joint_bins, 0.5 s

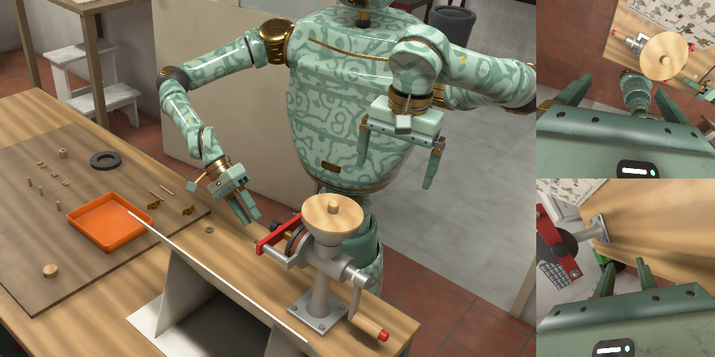R joints 72 44 -80 104 -98 48 45, 487 -50 97, 13 75 -64, -12 -63 -77, 36. L joints 127 38 -95 73 163 -140 92, 528 266 379, 0 0 -100, 0 -100 0, 110. Torso joints 329. Base. Camera 1299 457 879, -71 -41 -57, -52 85 4

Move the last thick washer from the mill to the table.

83 114 166 123 191 82 72 84 128 128 128 128 128 128 128 255 128 128 128 128
